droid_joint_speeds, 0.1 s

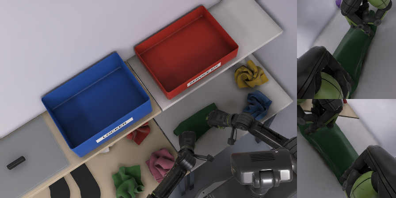R joints -5 21 -18 122 23 -63 -5, 395 -119 13, 15 9 -99, 83 53 17, 0, tips 21 44 80, 17 48 124, 6 44 75, -10 40 66, -22 39 59. L joints 32 34 -70 118 11 -58 42, 388 8 13, 14 -10 -99, -77 61 -17, 0, tips 21 -44 80, 19 -40 122, 6 -43 74, -10 -40 66, -22 -39 60. Torso joints 428. Base. Camera -57 321 1932, 36 -13 -92, -55 -83 -10

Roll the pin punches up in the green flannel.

[0.00, 0.00, 0.00, 0.04, 0.00, -0.04, 0.02, 1.00, 0.000, 0.000, 0.000, 0.000, 0.000, 0.000, 0.000, 0.000, 0.000, 0.000, 0.000, 0.000, 0.000, 0.000, 0.000, 0.02, -0.01, 0.00, 0.01, 0.02, -0.03, 0.00, 1.00, 0.000, 0.000, 0.000, 0.000, 0.000, 0.000, 0.000, 0.000, 0.000, 0.000, 0.000, 0.000, 0.000, 0.000, 0.000, 0.000, 0.000, 0.000, 0.00]
